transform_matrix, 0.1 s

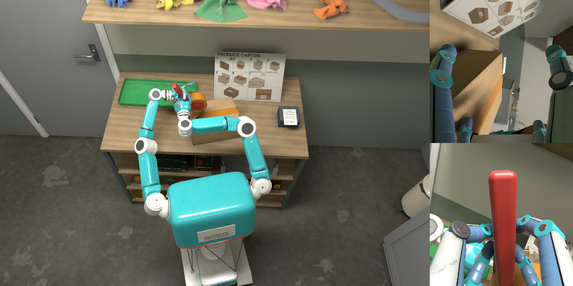R 527 51 359, 100 -6 3, -4 -92 -38, 28, tips 0 -17 121, 23 0 122, 0 25 122, -17 0 122. L 640 -22 189, -2 -97 -25, 72 -19 67, 126, tips 0 72 124, 73 0 123, 0 -67 126, -73 0 123. Base. Camera -605 119 1642, 53 -11 -84, -21 -98 0
right matrix: -0.051 -0.039 0.998 0.527 -0.377 -0.924 -0.056 0.051 0.925 -0.379 0.033 0.359; gripper: 0.028; thumb: 0.000 -0.017 0.121; index: 0.023 0.000 0.122; middle: 0.000 0.025 0.122; ring: -0.017 0.000 0.122
left matrix: 0.696 0.718 -0.018 0.640 0.167 -0.186 -0.968 -0.022 -0.699 0.671 -0.249 0.189; gripper: 0.126; thumb: 0.000 0.072 0.124; index: 0.073 0.000 0.123; middle: 0.000 -0.067 0.126; ring: -0.073 0.000 0.123
base: 0.000 0.000 0.000

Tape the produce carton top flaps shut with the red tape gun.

right matrix: -0.053 -0.030 0.998 0.527 -0.269 -0.962 -0.043 0.108 0.962 -0.271 0.043 0.348; gripper: 0.013; thumb: -0.001 0.007 0.106; index: -0.018 0.003 0.089; middle: -0.003 -0.017 0.087; ring: 0.021 0.003 0.088
left matrix: 0.708 0.706 -0.005 0.644 0.175 -0.183 -0.967 -0.023 -0.684 0.684 -0.253 0.182; thumb: 0.000 0.073 0.124; index: 0.072 0.000 0.123; middle: 0.000 -0.079 0.121; ring: -0.073 0.000 0.124
